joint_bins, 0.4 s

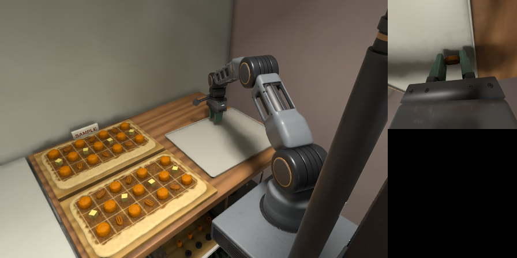R joints 24 53 70 0 58 -101, 585 -231 33, 0 0 -100, 98 -22 0, 31. Torso joints 487. Base. Camera -134 545 670, 62 -55 -56, -66 -75 1

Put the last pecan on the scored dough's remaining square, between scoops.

107 93 174 128 117 145 81 128 128 128 128
